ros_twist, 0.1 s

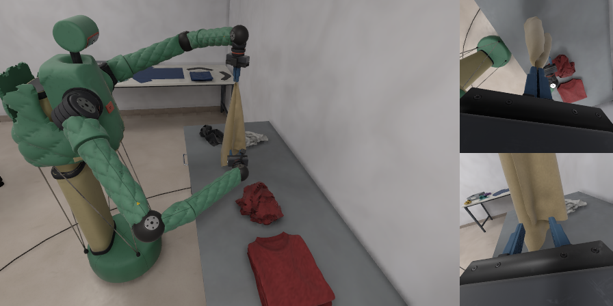R 798 -146 1029, 12 99 -9, 99 -12 0, 46. L 800 -36 1421, 0 0 -100, 76 -65 0, 2. Base. Camera 491 -1208 1814, 20 79 -58, 98 -21 5

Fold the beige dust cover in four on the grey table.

right_twist: {linear: {x: 0.005, y: 0.077, z: -0.012}, angular: {x: 0.00, y: 0.00, z: 0.00}}
right_gripper: {position: 0.046}
left_twist: {linear: {x: 0.000, y: 0.000, z: 0.000}, angular: {x: 0.00, y: 0.00, z: 0.00}}
left_gripper: {position: 0.000}
cmd_vel: {linear: {x: 0.000, y: 0.000}, angular: {z: 0.00}}
